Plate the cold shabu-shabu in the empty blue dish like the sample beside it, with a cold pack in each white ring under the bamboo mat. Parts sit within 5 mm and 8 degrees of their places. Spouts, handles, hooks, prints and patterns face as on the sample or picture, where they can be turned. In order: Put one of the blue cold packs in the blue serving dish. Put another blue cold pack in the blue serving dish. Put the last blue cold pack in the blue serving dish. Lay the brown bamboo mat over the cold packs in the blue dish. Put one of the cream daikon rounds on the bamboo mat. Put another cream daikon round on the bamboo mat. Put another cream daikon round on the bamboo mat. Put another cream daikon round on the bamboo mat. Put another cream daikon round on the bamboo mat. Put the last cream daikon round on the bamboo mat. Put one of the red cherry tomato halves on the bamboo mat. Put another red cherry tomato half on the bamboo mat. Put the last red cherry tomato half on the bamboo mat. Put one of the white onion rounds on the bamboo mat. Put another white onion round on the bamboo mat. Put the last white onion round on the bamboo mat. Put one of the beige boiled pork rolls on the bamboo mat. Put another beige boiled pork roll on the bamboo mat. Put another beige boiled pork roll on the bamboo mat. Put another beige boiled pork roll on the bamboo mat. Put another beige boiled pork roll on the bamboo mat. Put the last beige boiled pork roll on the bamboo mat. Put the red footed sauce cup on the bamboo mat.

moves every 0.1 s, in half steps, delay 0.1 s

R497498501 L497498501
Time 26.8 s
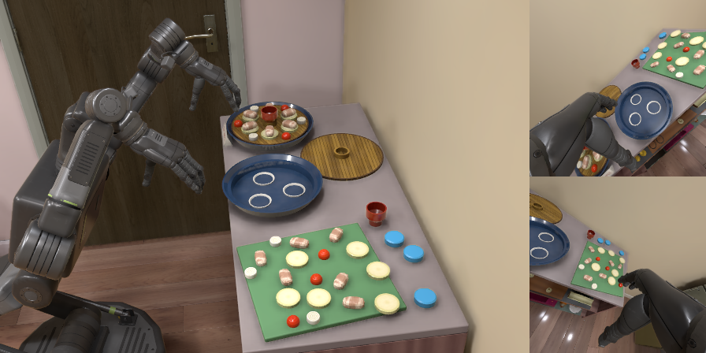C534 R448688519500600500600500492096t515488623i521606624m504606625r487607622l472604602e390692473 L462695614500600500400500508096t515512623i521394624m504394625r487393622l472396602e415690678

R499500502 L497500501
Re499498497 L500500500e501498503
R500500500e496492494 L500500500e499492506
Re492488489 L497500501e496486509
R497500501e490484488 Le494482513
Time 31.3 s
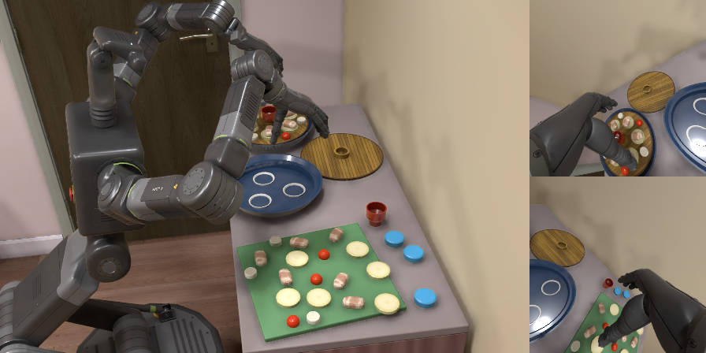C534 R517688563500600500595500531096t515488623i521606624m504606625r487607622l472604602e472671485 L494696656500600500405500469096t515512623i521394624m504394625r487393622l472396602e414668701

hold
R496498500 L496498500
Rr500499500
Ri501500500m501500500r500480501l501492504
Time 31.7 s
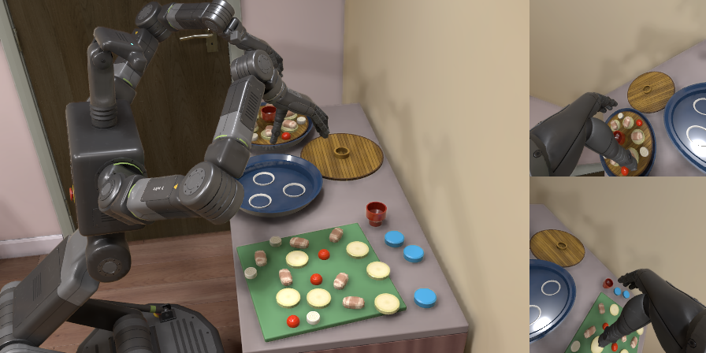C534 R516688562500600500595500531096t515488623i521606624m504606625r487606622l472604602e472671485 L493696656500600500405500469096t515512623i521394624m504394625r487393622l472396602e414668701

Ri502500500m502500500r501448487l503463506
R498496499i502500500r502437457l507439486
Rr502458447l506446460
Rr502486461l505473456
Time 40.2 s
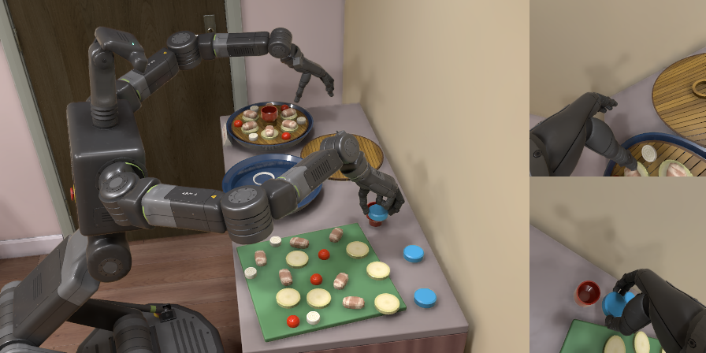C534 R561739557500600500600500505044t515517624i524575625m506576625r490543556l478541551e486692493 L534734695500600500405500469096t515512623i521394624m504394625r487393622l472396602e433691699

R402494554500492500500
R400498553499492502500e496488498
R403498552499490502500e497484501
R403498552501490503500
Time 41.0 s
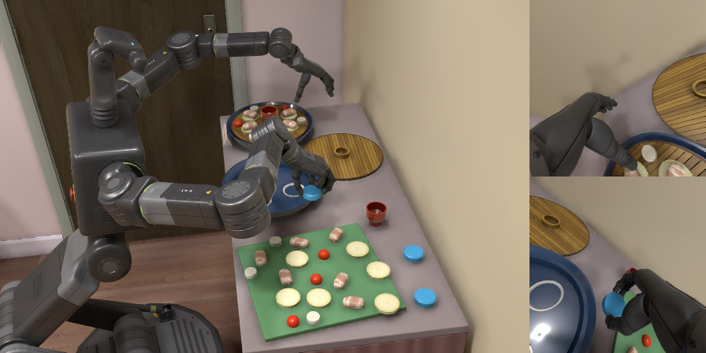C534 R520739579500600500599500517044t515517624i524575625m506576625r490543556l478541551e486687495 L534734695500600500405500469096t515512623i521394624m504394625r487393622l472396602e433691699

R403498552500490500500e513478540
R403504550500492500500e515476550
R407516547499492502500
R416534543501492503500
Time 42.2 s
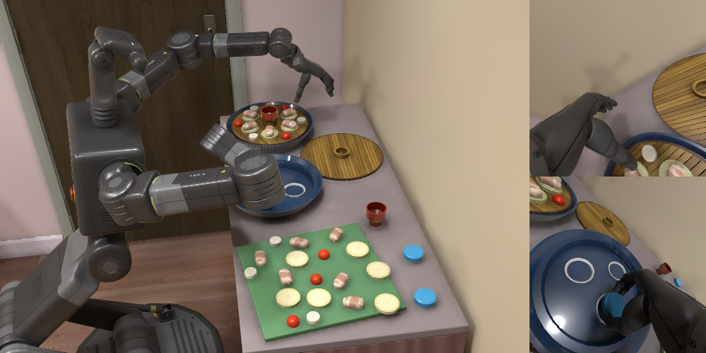C534 R490753595500600500597500526044t516517624i524576625m506576625r490543556l478541551e493687516 L534734695500600500405500469096t515512623i521394624m504394625r487393622l472396602e433691699

Rt500511498
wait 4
R499500497
hold
hold
hold
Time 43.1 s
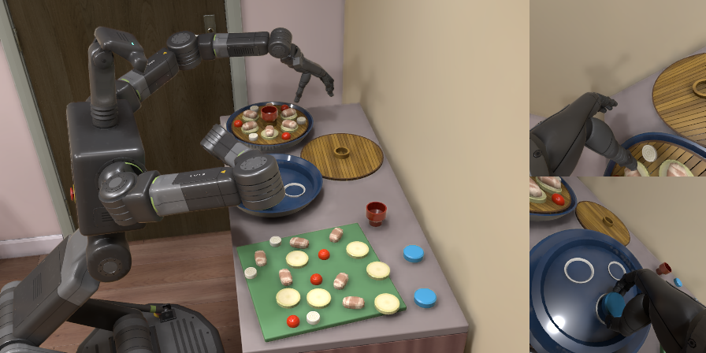C534 R490753594500600500597500526044t516517624i524575625m506576625r490543556l478541551e493688515 L534734695500600500405500469096t515512623i521394624m504394625r487393622l472396602e433691699

R497506496
R496512496
R496514496
R497510496
hold
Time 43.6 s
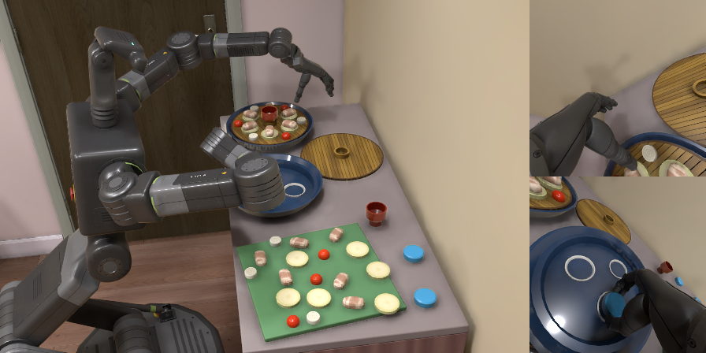C534 R490756594500600500597500526044t516517624i524575625m506576625r490543556l478541551e494689515 L534734695500600500405500469096t515512623i521394624m504394625r487393622l472396602e433691699

hold
R498498499
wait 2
Rt500506499i500497500m500497499
Rt499500500i500499500m500499500
Rt500499500i500501500m500501500
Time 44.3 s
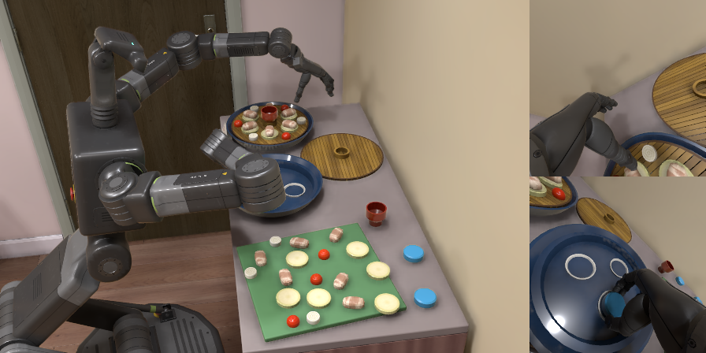C534 R490756594500600500597500526044t516517624i524576625m506576625r490543556l478541551e494690515 L534734695500600500405500469096t515512623i521394624m504394625r487393622l472396602e433691699

Rt500499500i500502500m500502500
Rt500498500i500503500m500503500
Rt500498500i500503500m500503500
Rt500492500i500508500m500508500r500499504l500499503
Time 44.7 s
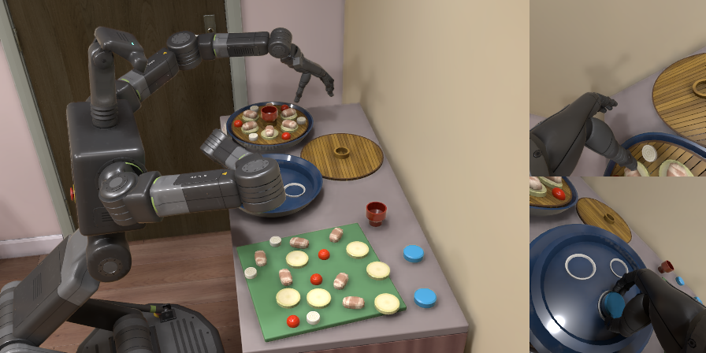C534 R490756594500600500597500526049t515514624i524578625m506579625r490543556l478541551e494690515 L534734695500600500405500469096t515512623i521394624m504394625r487393622l472396602e433691699

hold
Rt500495500r500498507l501498506
Ri500502500
Rr500501503l500500503
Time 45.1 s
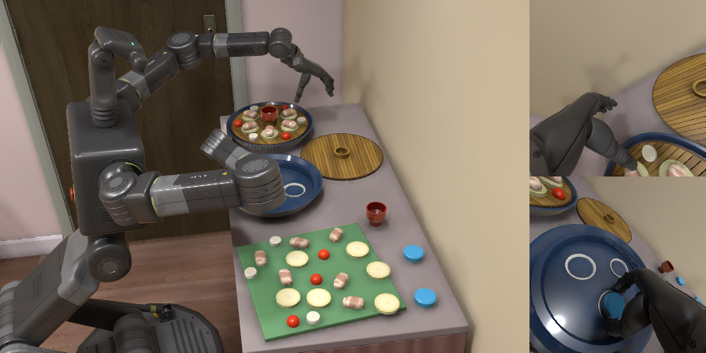C534 R490756594500600500597500526063t515507624i524585625m507586625r490542560l478540554e494689515 L534734695500600500405500469096t515512623i521394624m504394625r487393622l472396602e433691699

Rr500500502l500500502
R501490498r500500502
R504474496
R521458486500506500500r500499501l501500501
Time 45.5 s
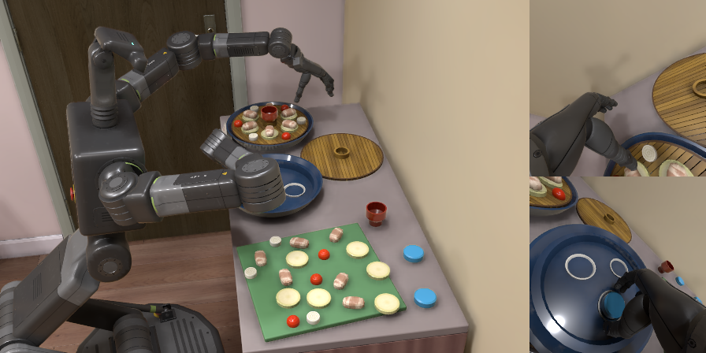C534 R490756594500600500597500526064t515507624i524586625m507586625r490541564l478539558e494689515 L534734695500600500405500469096t515512623i521394624m504394625r487393622l472396602e433691699

R545450469500516500500r500499501
R568454453500524500500
R584470444500526500500e479490445
R593486439500528500500e482502451
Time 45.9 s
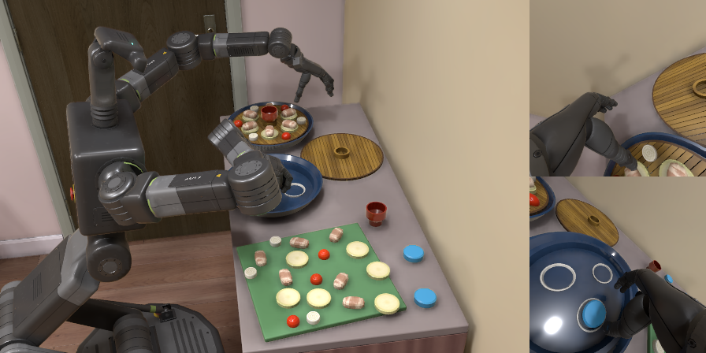C534 R501746587500600500599500514064t515507624i524586625m507586625r490540566l479539559e490685504 L534734695500600500405500469096t515512623i521394624m504394625r487393622l472396602e433691699

R593494439500530500500
R593498439500530500500
R590498440499530497500
R593498439499530497500
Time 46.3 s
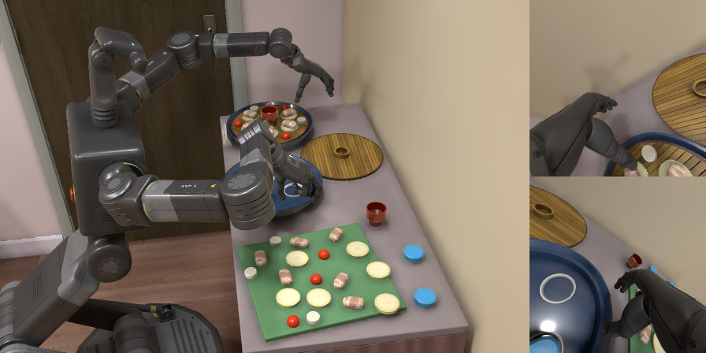C534 R521745574499600500600501492064t515507624i524586625m507586625r490540566l479539559e487688497 L535734695500600500405500469096t515512623i521394624m504394625r487393622l472396602e433691699

R590498440500530500500
R592498441500530500500
R591498443499530497500
R591498443499530497500e508502515
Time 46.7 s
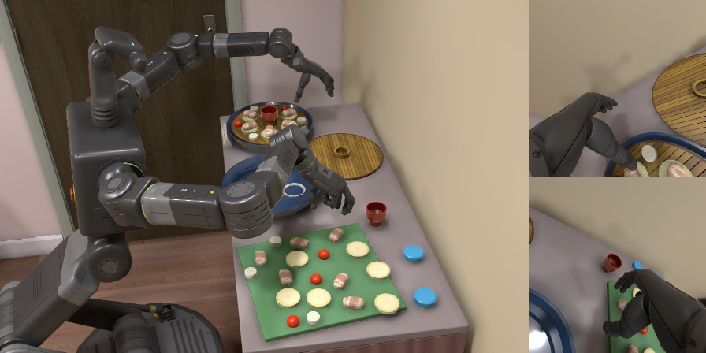C534 R541745562499600500596501471064t515507624i524586625m507586625r490540566l479539559e487690495 L535734695500600500405500469096t515512623i521394624m504394625r487393622l472396602e433691699

R592498441499528497500
R589496442501528498500
R589498442500530500500
R592500441498530499500
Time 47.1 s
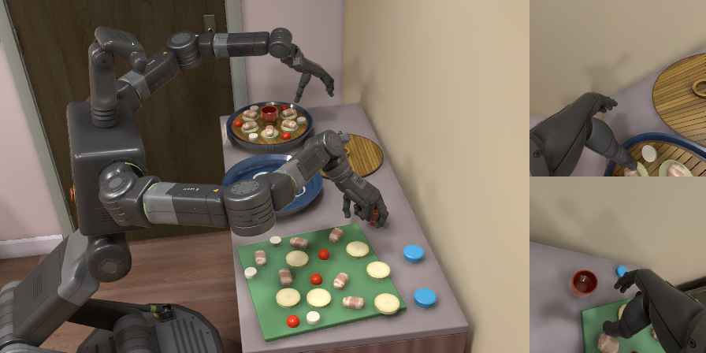C534 R561745549499600501587501451064t515507624i524586625m507586625r490540566l479539559e490691500 L535734695500600500405500469096t515512623i521394624m504394625r487393622l472396602e433691699

R592502441499530497500
R582508447499528497500
R572514455499522497500
R551522470499516497500
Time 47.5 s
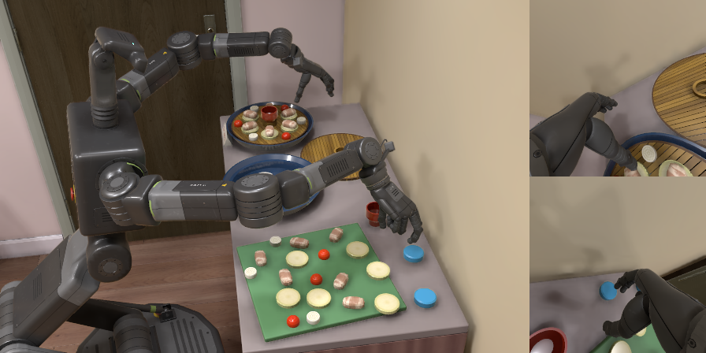C534 R580747537499600500575501434064t515507624i524586625m507586625r490540566l479539559e494695512 L535734695500600500405500469096t515512623i521394624m504394625r487393622l472396602e433691699

R528524485499510497500
R510518494
hold
hold
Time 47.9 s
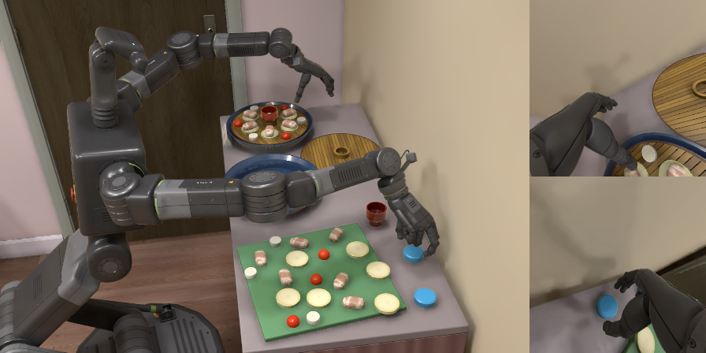C534 R586752534500600500571500429064t515507624i524586625m507586625r490540566l479539559e496698516 L535734695500600500405500469096t515512623i521394624m504394625r487393622l472396602e433691699

R497498501500500500500
hold
hold
hold
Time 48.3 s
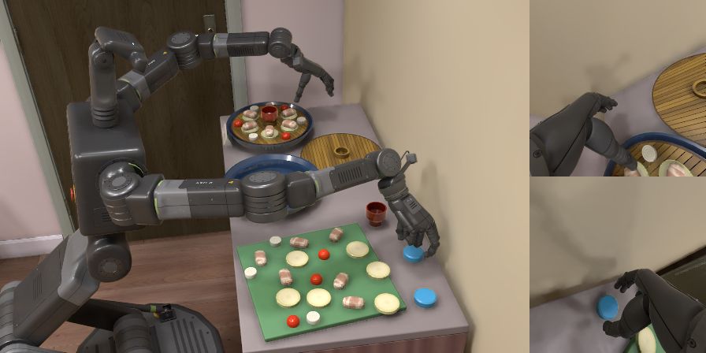C534 R586752534500600500571500429064t515507624i524586625m507586625r490540566l479539559e496698517 L535734695500600500405500469096t515512623i521394624m504394625r487393622l472396602e433691699

hold
hold
hold
R496496500
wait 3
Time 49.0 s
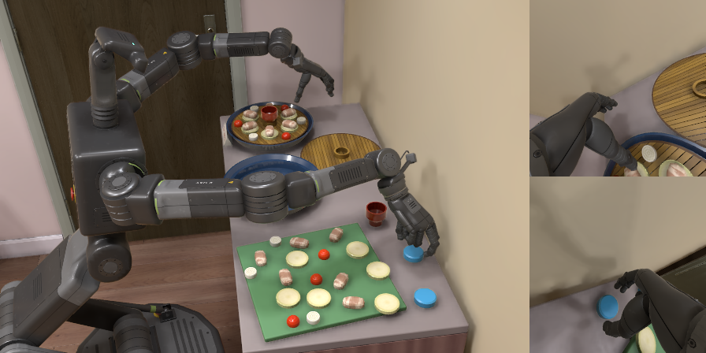C534 R586752534500600500571500429064t515507624i524586625m507586625r490540566l479539559e496698517 L535734695500600500405500469096t515512623i521394624m504394625r487393622l472396602e433691699

R497510501
R497524501
R497530501
R497524501
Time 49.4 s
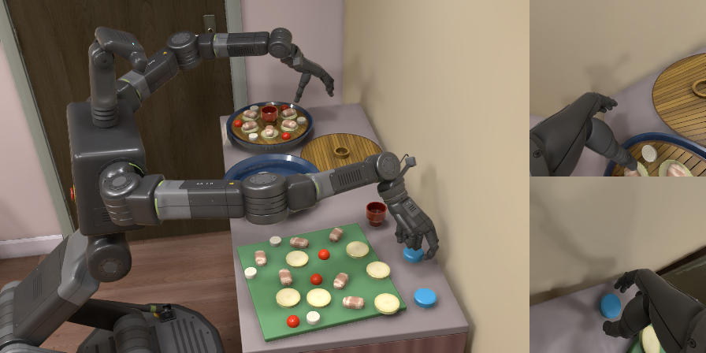C534 R586755534499600500571500429064t515507624i524586625m507586625r490540566l479539559e496700517 L534734695500600500405500469096t515512623i521394624m504394625r487393622l472396602e433691699

R497512501
hold
hold
Rt500504500i500497500m500497500
Rt500509500i500491500m500491500
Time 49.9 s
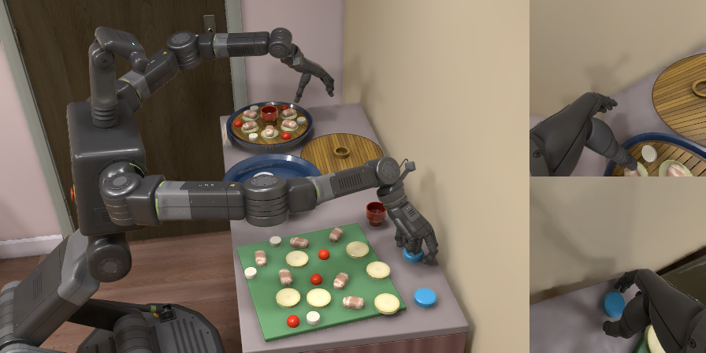C534 R586758534500600500571500429064t515507624i524586625m507586625r490540566l479539559e496701517 L535734695500600500405500469096t515512623i521394624m504394625r487393622l472396602e433691699

Rt500513500i500488500m500488500
Rt500503500i499499500m500499500
Rt500507500i499497500m500497499r500500498l500500499
Rt500511498i499496499m500496498r500500497l500500497
R498496499i500494499
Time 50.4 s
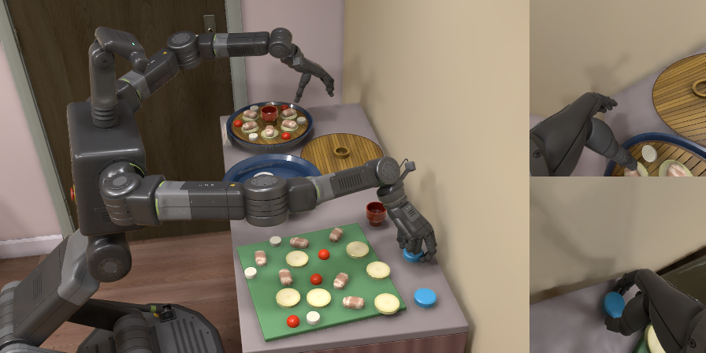C534 R586758534500600500571500429046t515517624i523578625m507578625r490540565l479539559e496701517 L535734695500600500405500469096t515512623i521394624m504394625r487393622l472396602e433691699

R498484499t501511498i500494499m500494499r500500497l501500497
R498470499r500500497l501501498
R496464498l501501498
R496470500r500500497l500500498
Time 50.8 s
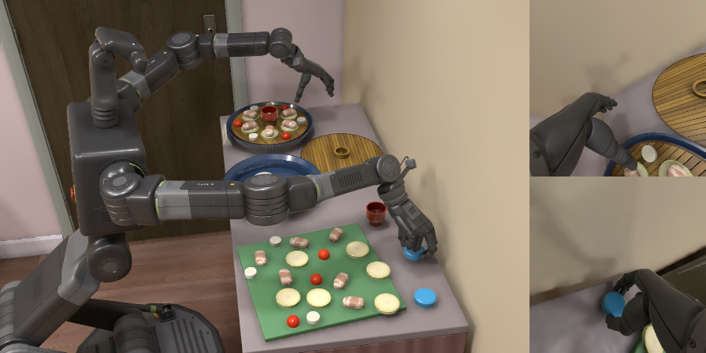C534 R586755534500600500571500429044t515518624i524577625m507577625r490540562l479540555e496700517 L535734695500600500405500469096t515512623i521394624m504394625r487393622l472396602e433691699

R497480501
Rr500501497l500500498
hold
hold
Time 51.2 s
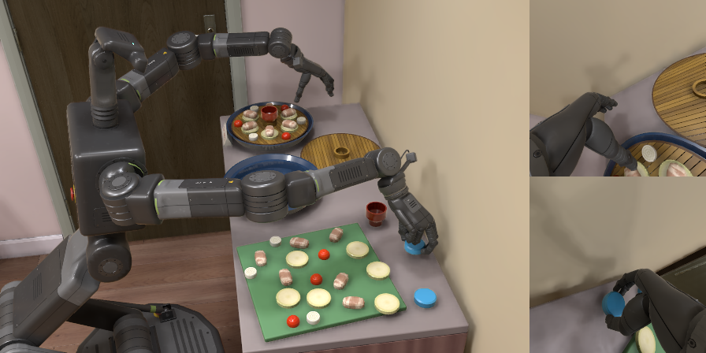C534 R586751534500600500571500429044t515518624i524577625m507577625r490541558l479540552e496698517 L535734695500600500405500469096t515512623i521394624m504394625r487393622l472396602e433691699

Rr499501499l500501499
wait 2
R493480501r500501499l500501499
R487464507500502500500
R468448529500504500500
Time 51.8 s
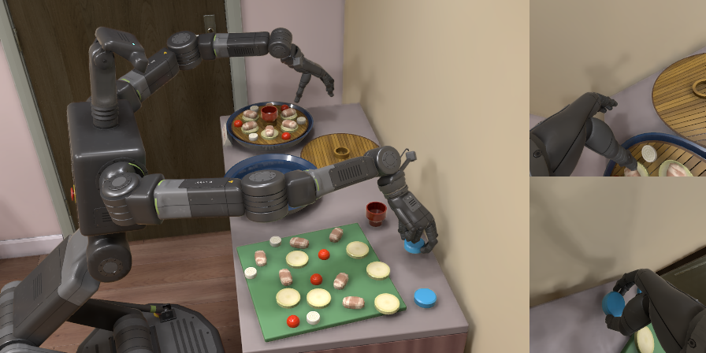C534 R585748535500600500570500429044t515518624i524577625m507577625r490542556l478542551e495696516 L535734695500600500405500469096t515512623i521394624m504394625r487393622l472396602e433691699

R447448552500508500500
R430460568500510500500
R421478577500510500500
R418490580500510500500
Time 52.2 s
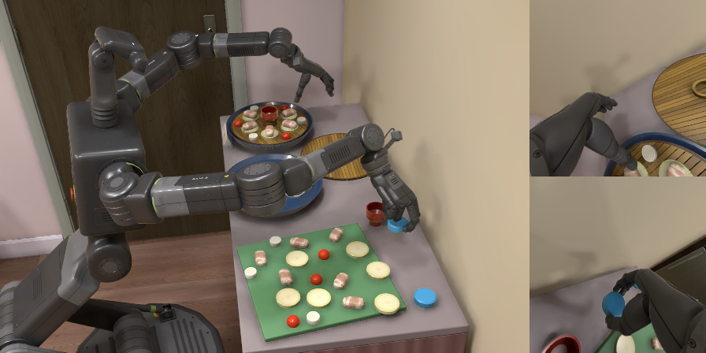C534 R574741546500600500567500425044t516518624i524577625m507577625r490542556l478542551e494691515 L534734695500600500405500469096t515512623i521394624m504394625r487393622l472396602e433691699

R418494580500512500500
R417498581501512503500
R417498581501512503500e503486539
R417498581499512502500e502486546
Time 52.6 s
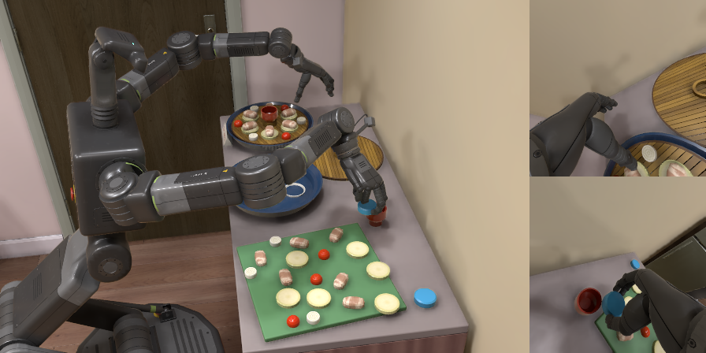C534 R555740564500600500560500420044t516518624i524577625m507577625r490542556l478542551e494688519 L535734695500600500405500469096t515512623i521394624m504394625r487393622l472396602e433691699

R417498581500510500500e498472553
R418500580502510501500e491456563 Le504500497
R419498578501512503500e487452572
R418496580499512502500e482456576
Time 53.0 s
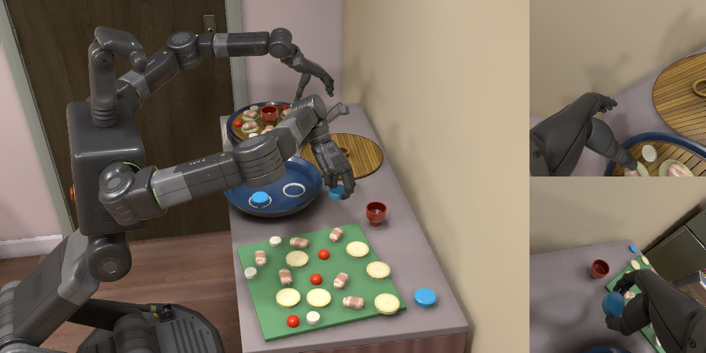C534 R538740581500600500553500415044t516518624i524577625m507577625r490542556l478542551e493680531 L534734695500600500405500469096t515512623i521394624m504394625r487393622l472396602e433690699

R419498578500512500500e481466578
R420508576500510500500e488490574
R423520573501510503500e491506572
R432542564501510503500
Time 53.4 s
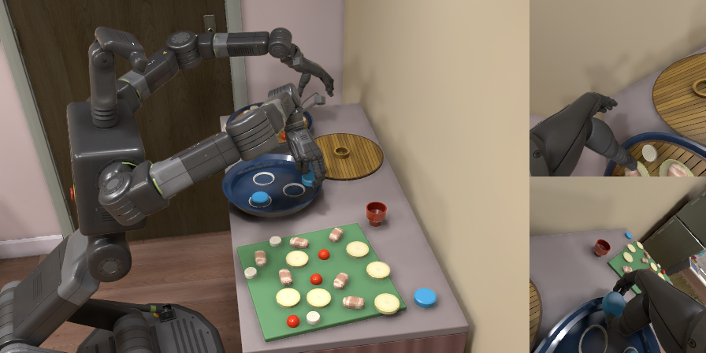C534 R521742598500600500546500411044t516518624i524577625m507577625r490542556l478542551e489676547 L534734695500600500405500469096t515512623i521394624m504394625r487393622l472396602e433690699

R449558548500508500500
R468560529
R486546511
R493530501502500501500
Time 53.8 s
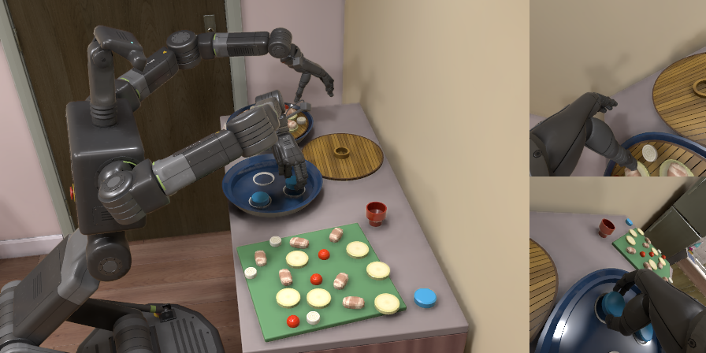C534 R514754605500600499543499409044t516518624i524577625m507577625r490542556l478542551e490682555 L535734695500600500405500469096t515512623i521394624m504394625r487393622l472396602e433690699

R496516498
R499506497
hold
hold
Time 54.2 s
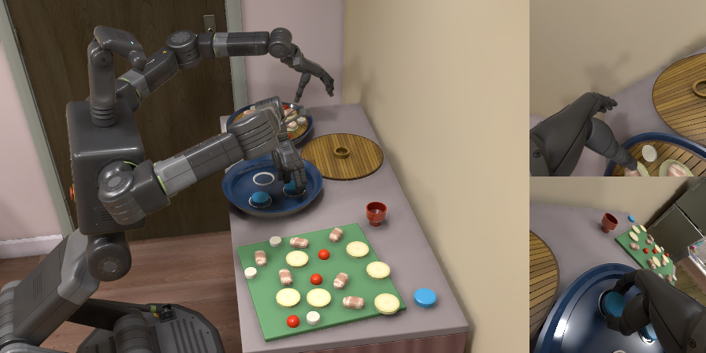C534 R514756605500600500543500409044t516518624i524577625m507577625r490542556l478542551e490683556 L534734695500600500405500469096t515512623i521394624m504394625r487393622l472396602e433690699

hold
hold
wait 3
R500498496
hold
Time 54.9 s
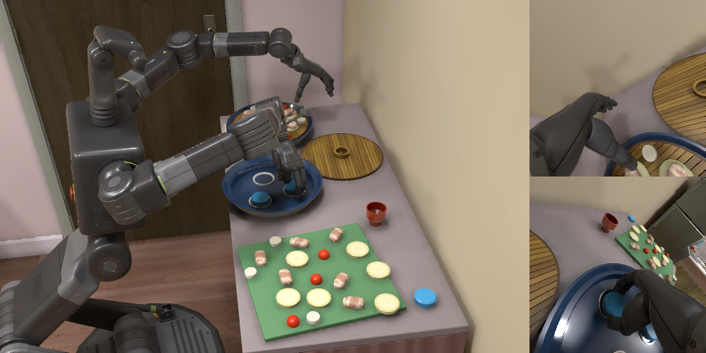C534 R514756605500600500543500409044t516518624i524577625m507577625r490542556l478542551e490683555 L534734695500600500405500469096t515512623i521394624m504394625r487393622l472396602e433690699

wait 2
Rt500505500i499497500m500497500
Rt500499500i500499500m500499500
Ri500501500m500501500
Rt500499500i500502500m500502500
Rt500499500i500503500m500503500
Rt500498500i500503500m500503500
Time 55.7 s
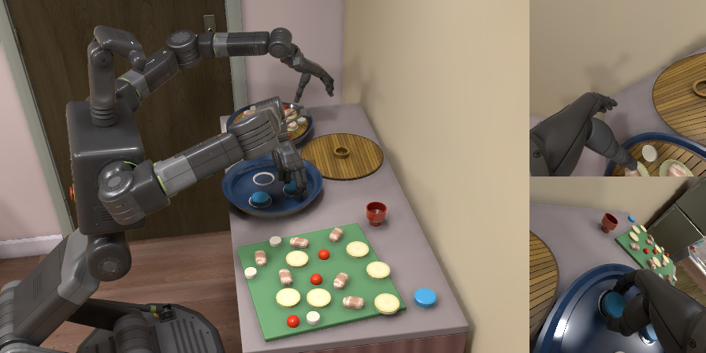C534 R514756605500600500543500410048t515516624i524578625m507579625r490542556l478542551e490683555 L534734695500600500405500469096t515512623i521394624m504394625r487393622l472396602e433690699

Rt500492500i500507500m500507500r500500503l500499503
Rr500499504
Rr500497505l501498506
Ri500502500r500499505l500499503
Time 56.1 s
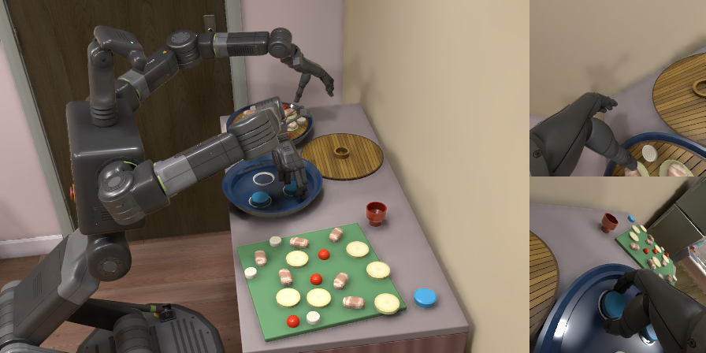C534 R514757605500600500543500410062t515509624i524585625m507586625r490541560l478540554e490683555 L534734695500600500405500469096t515512623i521394624m504394625r487393622l472396602e433690699

Rt500499500r500500504l500500503
Rr500501503l500500502
R499488497r500500502
R500474496r500500502
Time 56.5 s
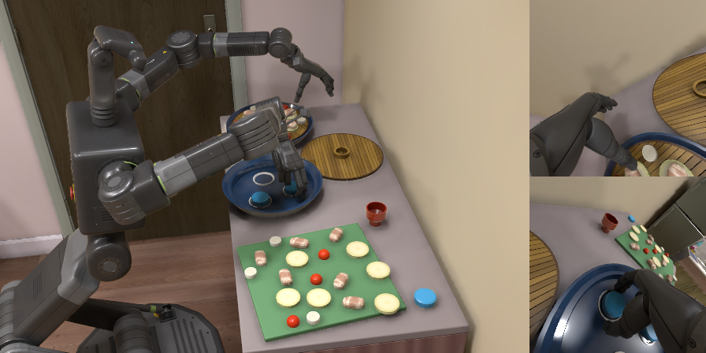C534 R514756605500600500543500410063t515508624i524586625m507586625r490541564l478540558e490683555 L534734695500600500405500469096t515512623i521394624m504394625r487393622l472396602e433690699

R509456482500498500500l501500501
R522444460500494500500r500500501
R538448436500488500500
R549472419500486500500l500499501
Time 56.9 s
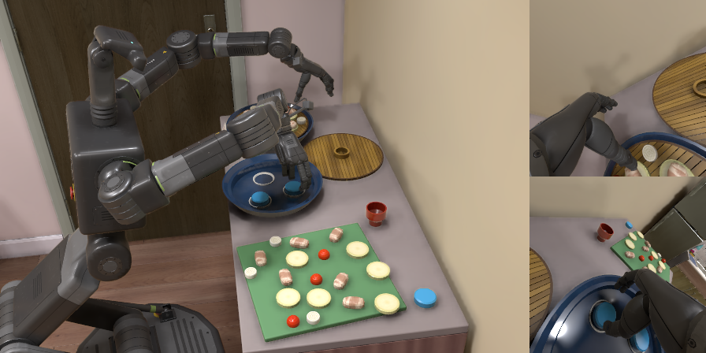C534 R519746598500600500547500412063t515508624i524586625m507586625r490540566l479540559e490677547 L534734695500600500405500469096t515512623i521394624m504394625r487393622l472396602e433690699

R556490410500484500500
R558498406500484500500
R557498408500482500500
R555498407500484500500
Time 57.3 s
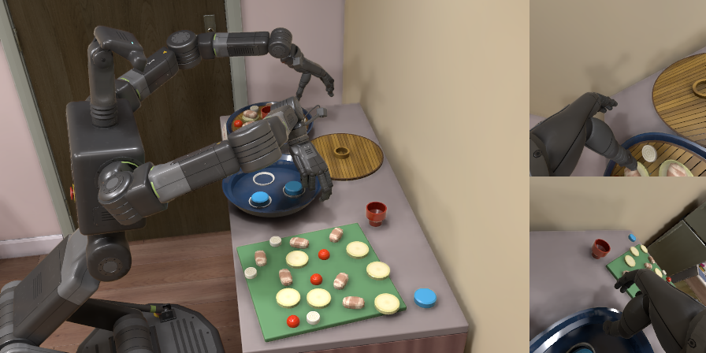C534 R531745579499600500557500418063t515508624i524586625m507586625r490540566l479539560e491676528 L535734695500600500405500469096t515512623i521394624m504394625r487393622l472396602e433690699

R557498408500484500500e492502422
R557498408501484498500e488502425
R557498408501482498500e488508429
R556496410500484500500e487512433
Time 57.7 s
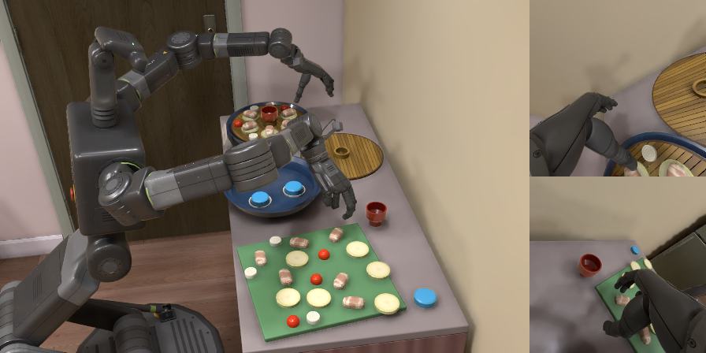C534 R544745560499600501567501426063t515508624i524586625m507586625r490540566l479539560e489677511 L535734695500600500405500469096t515512623i521394624m504394625r487393622l472396602e433690699

R557498408498484499500e486514439
R556498410499484497500
R556498410501484498500e485526441
R556498410500484500500e486536444
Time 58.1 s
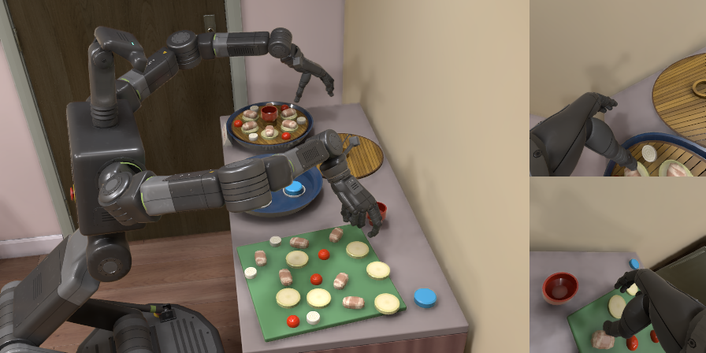C534 R555745543500600500574500433063t515508624i524586625m507586625r490540566l479539560e487679502 L534734695500600500405500469096t515512623i521394624m504394625r487393622l472396602e433690699

R557498408500482500500
R557498408498482499500
R556498410499484497500
R556496410501484498500
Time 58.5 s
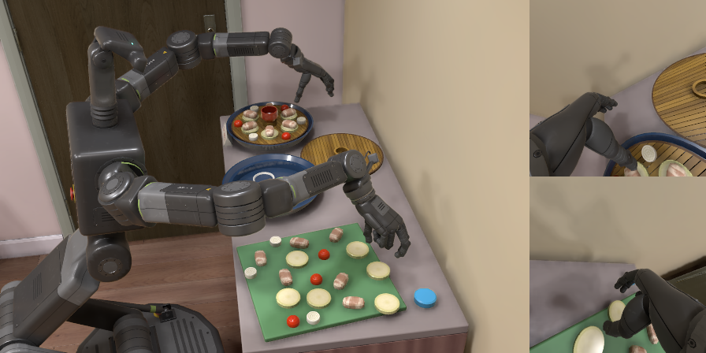C534 R569745522499600500583501444063t515508624i524586625m507586625r490540566l479539560e483686490 L535734695500600500405500469096t515512623i521394624m504394625r487393622l472396602e433690699

R556498410501484498500
R555498413501484498500
R549506419498484499500
R542516434498486499500
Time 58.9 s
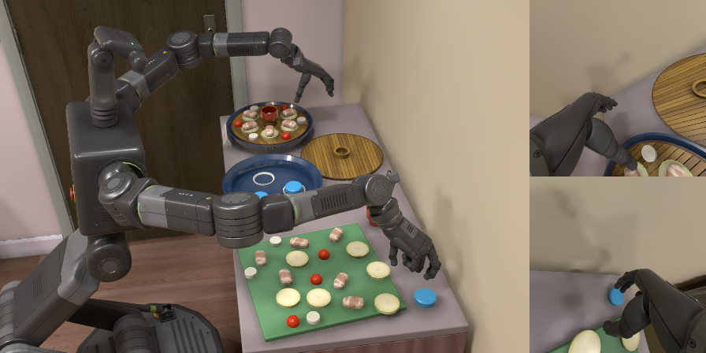C534 R580746503499600500589501454063t515508624i524586625m507586625r490540566l479539560e483691488 L535734695500600500405500469096t515512623i521394624m504394625r487393622l472396602e433690699

R529522456499490497500
R515524479
R504516493
R497508501500500500500
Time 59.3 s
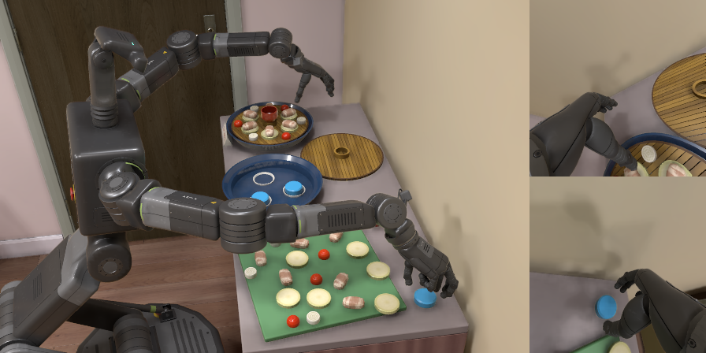C534 R585751497500600500591500458063t515508624i524586625m507586625r490540566l479539560e485695489 L535734695500600500405500469096t515512623i521394624m504394625r487393622l472396602e433690699

hold
hold
R497496501
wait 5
R496496504
hold
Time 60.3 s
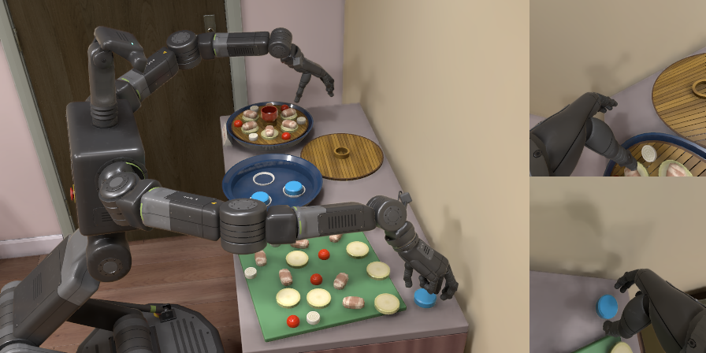C534 R585752497500600500591500458063t515508624i524586625m507586625r490540566l479539560e485695490 L535734695500600500405500469096t515512623i521394624m504394625r487393622l472396602e433690699

R496496503
hold
hold
R498510504
R498524504
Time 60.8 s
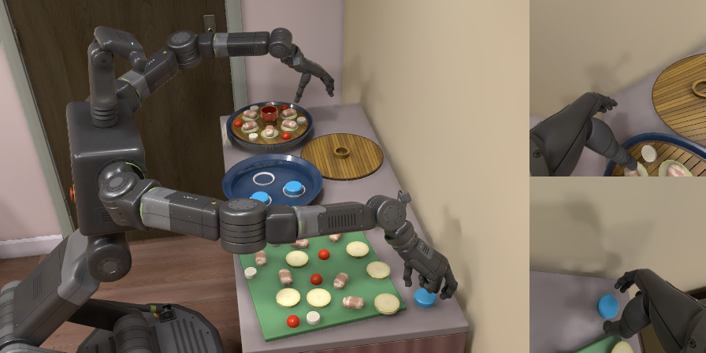C534 R585752497500600500591500458063t515508624i524586625m507586625r490540566l479539560e485696490 L535734695500600500405500469096t515512623i521394624m504394625r487393622l472396602e433690699

R499528502
R497522501
R497510501
hold
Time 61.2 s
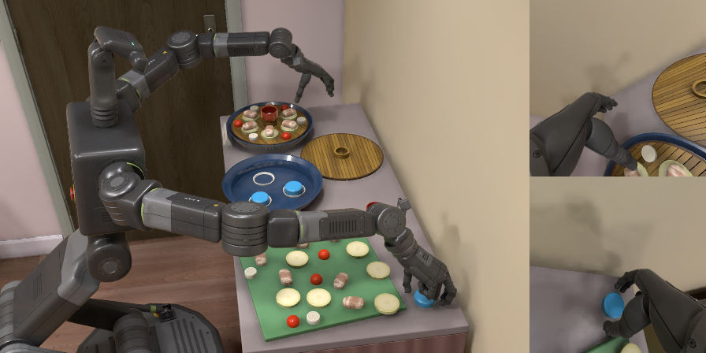C534 R585758497500600500591500458063t515508624i524586625m507586625r490540566l479539560e486698490 L535734695500600500405500469096t515512623i521394624m504394625r487393622l472396602e433690699

hold
hold
Rt500506500i500494500m500494500
R497498501t500512500i500488500m500489500
Rt500512500i500488500m500488500
